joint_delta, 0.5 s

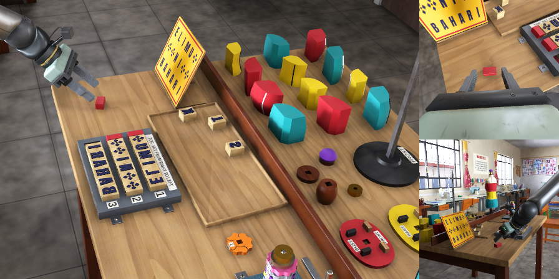R joints -87 52 -36 94 -29 39 106, 451 443 830, 67 -24 -70, -34 -94 0, 56. Torso joints 446. Base. Camera 277 -789 1643, 30 73 -62, 94 -34 5

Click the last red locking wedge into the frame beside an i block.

R504532502497504478516500 B500500500
